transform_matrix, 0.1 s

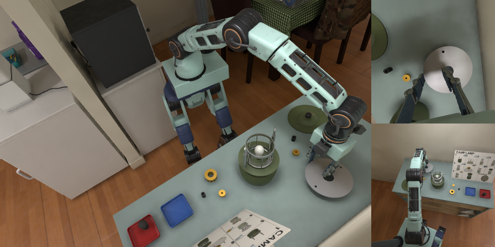R 636 232 916, 1 -1 -100, 98 18 1, 54. Base. Camera 878 -192 1706, -63 7 -77, 34 92 -20
matrix: -0.182 0.983 0.007 0.636 0.983 0.182 -0.007 0.232 -0.008 0.005 -1.000 0.916; gripper: 0.054
base: 0.000 0.000 0.000

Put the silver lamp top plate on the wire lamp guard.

matrix: -0.182 0.983 0.009 0.633 0.983 0.182 -0.008 0.227 -0.009 0.007 -1.000 0.966; gripper: 0.044
